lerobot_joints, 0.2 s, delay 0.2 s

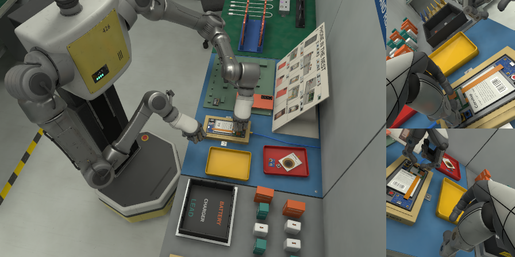R joints 20 12 -68 122 -17 -99 62, 441 42 875, 11 2 -99, 98 15 11, 9, tips 17 33 122, 18 69 123, 7 47 80, -11 43 71. L joints 26 48 -37 114 67 -64 -22, 557 195 853, 1 0 -100, -35 94 0, 2, tips 18 -38 122, 19 -64 124, 7 -47 80, -11 -44 71. Torso joints 777. Base. Camera 821 -462 1860, -34 45 -82, 84 53 -6
{"right_j1.pos": 20.5, "right_j2.pos": 11.7, "right_j3.pos": -67.8, "right_j4.pos": 121.7, "right_j5.pos": -16.9, "right_j6.pos": -98.8, "right_j7.pos": 62.4, "right_grip.pos": 9, "right_thumb_x.pos": 16.8, "right_thumb_y.pos": 33.0, "right_thumb_z.pos": 122.1, "right_index_x.pos": 18.2, "right_index_y.pos": 68.9, "right_index_z.pos": 123.2, "right_middle_x.pos": 6.9, "right_middle_y.pos": 47.3, "right_middle_z.pos": 80.0, "right_ring_x.pos": -10.8, "right_ring_y.pos": 43.3, "right_ring_z.pos": 71.2, "left_j1.pos": 25.8, "left_j2.pos": 48.1, "left_j3.pos": -37.0, "left_j4.pos": 113.5, "left_j5.pos": 67.1, "left_j6.pos": -63.9, "left_j7.pos": -21.6, "left_grip.pos": 2, "left_thumb_x.pos": 17.5, "left_thumb_y.pos": -37.6, "left_thumb_z.pos": 122.2, "left_index_x.pos": 18.9, "left_index_y.pos": -64.2, "left_index_z.pos": 124.2, "left_middle_x.pos": 6.5, "left_middle_y.pos": -46.8, "left_middle_z.pos": 80.1, "left_ring_x.pos": -10.8, "left_ring_y.pos": -43.5, "left_ring_z.pos": 71.3, "t1.pos": 777.0, "forward.pos": 0.0, "left.pos": 0.0, "turn_left.pos": 0.0}

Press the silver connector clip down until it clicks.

{"right_j1.pos": 20.5, "right_j2.pos": 11.7, "right_j3.pos": -67.8, "right_j4.pos": 121.7, "right_j5.pos": -16.8, "right_j6.pos": -98.8, "right_j7.pos": 62.4, "right_grip.pos": 9, "right_thumb_x.pos": 16.5, "right_thumb_y.pos": 32.9, "right_thumb_z.pos": 122.1, "right_index_x.pos": 18.1, "right_index_y.pos": 69.0, "right_index_z.pos": 123.2, "right_middle_x.pos": 6.8, "right_middle_y.pos": 47.7, "right_middle_z.pos": 79.9, "right_ring_x.pos": -10.8, "right_ring_y.pos": 43.5, "right_ring_z.pos": 71.0, "left_j1.pos": 25.7, "left_j2.pos": 47.9, "left_j3.pos": -37.2, "left_j4.pos": 113.6, "left_j5.pos": 66.7, "left_j6.pos": -63.8, "left_j7.pos": -21.5, "left_grip.pos": 0, "left_thumb_x.pos": 19.0, "left_thumb_y.pos": -45.7, "left_thumb_z.pos": 122.2, "left_index_x.pos": 20.1, "left_index_y.pos": -54.8, "left_index_z.pos": 123.2, "left_middle_x.pos": 6.2, "left_middle_y.pos": -46.8, "left_middle_z.pos": 79.8, "left_ring_x.pos": -10.8, "left_ring_y.pos": -43.4, "left_ring_z.pos": 70.8, "t1.pos": 777.0, "forward.pos": 0.2, "left.pos": 0.1, "turn_left.pos": 0.0}
